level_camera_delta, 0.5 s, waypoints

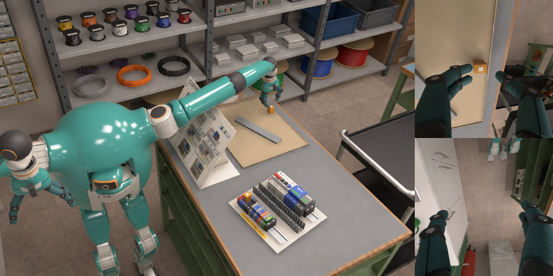R -420 830 624, 0 100 0, 89 0 45, 126, tips 0 -75 146, 12 74 147, -12 74 147. L 347 1134 1534, 21 97 12, 85 -24 46, 41, tips 0 30 145, 12 -28 146, -12 -29 146. Base. Camera 1215, 1 67 74, 100 -2 0

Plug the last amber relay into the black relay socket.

R500500500 L500530499t500500500i500500500m500500500 B500500500
